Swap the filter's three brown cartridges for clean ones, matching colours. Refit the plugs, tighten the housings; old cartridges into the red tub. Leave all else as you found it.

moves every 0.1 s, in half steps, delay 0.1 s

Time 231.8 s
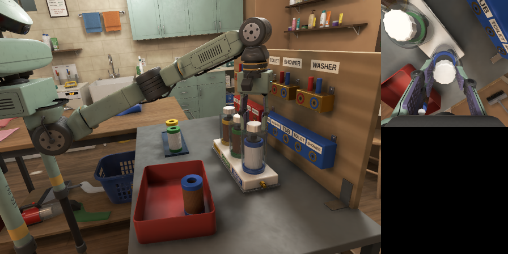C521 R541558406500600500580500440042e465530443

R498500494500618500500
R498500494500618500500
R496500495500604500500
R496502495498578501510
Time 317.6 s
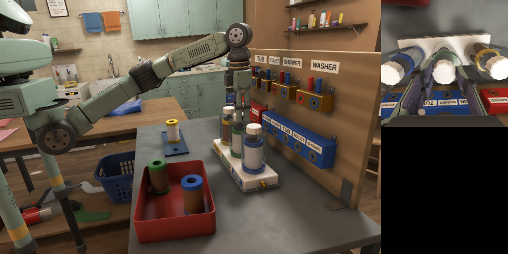C521 R536559432500600500499500600042e455525463

R500500500500614500500
R499500498500618500500
R499500498500616500500
R500500500500616500500
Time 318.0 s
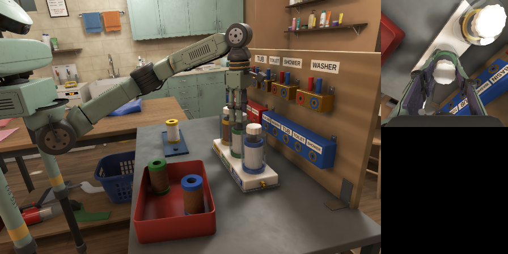C521 R536559432500600500572500570042e456527464

R500500500500618500500
R500500500500616500500
R500500500500618500500
R500500500500618500500
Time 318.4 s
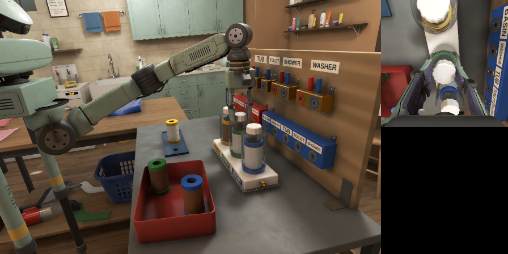C521 R536559432500600500600500493042e457529464

R500500500500614500500
R500500500500618500500
R500500500500616500500
R500500500500618500500
